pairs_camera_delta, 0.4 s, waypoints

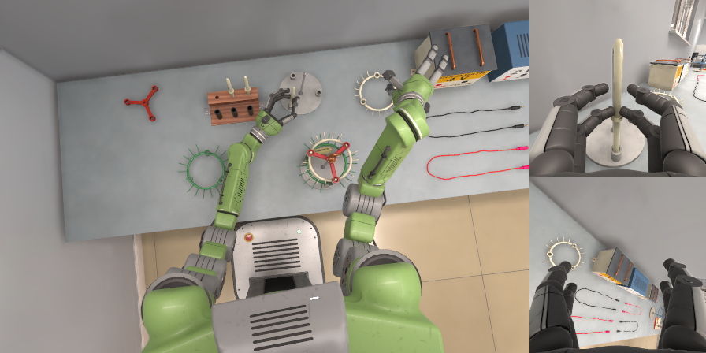R 395 -268 974, 35 -64 69, 51 -48 -71, 126, tips 18 -74 147, 18 74 147, -18 74 147, -18 -74 147. L 89 -264 1246, 66 -75 2, 75 65 -8, 25, tips 18 20 147, 18 -21 147, -18 -11 143, -18 10 143. Base. Camera 1345, -2 -11 -99

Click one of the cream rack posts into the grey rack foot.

R: position x=+0 y=+0 z=+0 index index_x=+0 index_y=+0 index_z=+0 middle middle_x=+0 middle_y=+0 middle_z=+0 ring ring_x=+0 ring_y=+0 ring_z=+0 | L: position x=+0 y=+2 z=+15 rotation rx=-0.7 ry=+0.0 rz=-0.2 grip=+1 thumb thumb_x=+0 thumb_y=+0 thumb_z=+0 index index_x=+0 index_y=+0 index_z=+0 middle middle_x=+0 middle_y=+16 middle_z=-8 ring ring_x=+0 ring_y=-16 ring_z=-8 | base forward=+0 left=+0 turn_left=+0.0
